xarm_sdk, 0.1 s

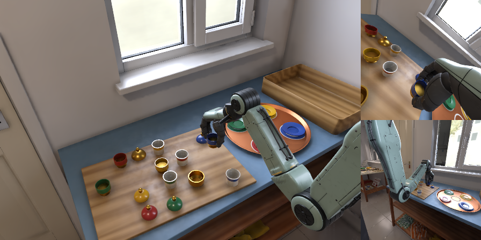R 573 5 865, 0 0 -100, 100 -4 0, 46, tips 19 23 149, 31 88 150, 8 88 150, -14 51 67. Base. Camera -27 502 1543, 69 -41 -60, -54 -84 -4
arm.set_servo_cartesian([573.5, 4.7, 865.1, 180.0, -0.3, 87.9])
arm.set_gripper_position(336)
arm.move_thumb(19.4, 23.1, 148.8)
arm.move_index(31.0, 87.7, 150.4)
arm.move_middle(7.8, 87.8, 149.9)
arm.move_ring(-13.5, 51.5, 67.3)
base.move(0.0, 0.0, 0.0)

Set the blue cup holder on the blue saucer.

arm.set_servo_cartesian([562.9, -47.2, 863.5, 180.1, -0.1, 82.9])
arm.set_gripper_position(229)
arm.move_thumb(19.6, 31.4, 147.7)
arm.move_index(30.3, 84.1, 149.7)
arm.move_middle(7.8, 83.8, 148.9)
arm.move_ring(-13.5, 50.6, 67.9)
